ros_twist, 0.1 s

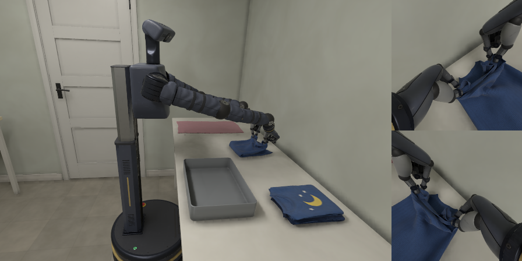R 739 -25 76, -13 21 -97, 92 39 -4, 0, tips 15 38 125, 17 52 126, 7 45 62, -10 43 55, -22 42 51. L 723 112 75, -8 -23 -97, -99 16 4, 0, tips 15 -37 125, 17 -50 125, 6 -45 63, -10 -43 56, -22 -42 51. Base. Camera 135 -1159 592, 12 93 -35, 99 -12 4

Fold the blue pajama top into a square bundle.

right_twist: {linear: {x: 0.000, y: 0.000, z: 0.000}, angular: {x: 0.00, y: 0.00, z: 0.00}}
right_gripper: {position: 0.000}
right_thumb: {thumb_x: 0.000, thumb_y: 0.000, thumb_z: 0.000}
right_index: {index_x: 0.000, index_y: 0.000, index_z: 0.000}
right_middle: {middle_x: 0.000, middle_y: 0.000, middle_z: 0.000}
right_ring: {ring_x: 0.000, ring_y: 0.000, ring_z: 0.000}
right_little: {little_x: 0.000, little_y: 0.000, little_z: 0.000}
left_twist: {linear: {x: 0.000, y: 0.000, z: 0.000}, angular: {x: 0.00, y: 0.00, z: 0.00}}
left_gripper: {position: 0.000}
left_thumb: {thumb_x: 0.000, thumb_y: 0.000, thumb_z: 0.000}
left_index: {index_x: 0.000, index_y: 0.000, index_z: 0.000}
left_middle: {middle_x: 0.000, middle_y: 0.000, middle_z: 0.000}
left_ring: {ring_x: 0.000, ring_y: 0.000, ring_z: 0.000}
left_little: {little_x: 0.000, little_y: 0.000, little_z: 0.000}
cmd_vel: {linear: {x: 0.000, y: 0.000}, angular: {z: 0.00}}
